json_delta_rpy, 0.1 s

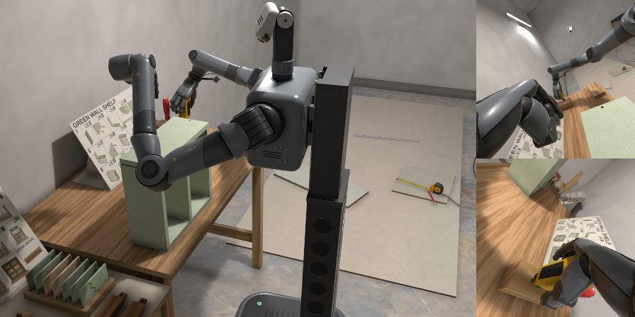R 600 -531 161, 25 -8 -97, 30 95 0, 70, tips 17 4 123, 28 90 125, 6 90 125, -16 90 121. L 496 -33 431, -6 -31 -95, -13 95 -30, 0, tips 23 -44 81, 23 -47 124, 6 -44 75, -13 -40 67. Base. Camera -254 1461 1092, 26 -84 -48, -96 -28 -1

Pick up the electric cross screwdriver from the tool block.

{"right": {"position": {"x": 0.8, "y": -0.5, "z": -0.4}, "grip": 0.72}}
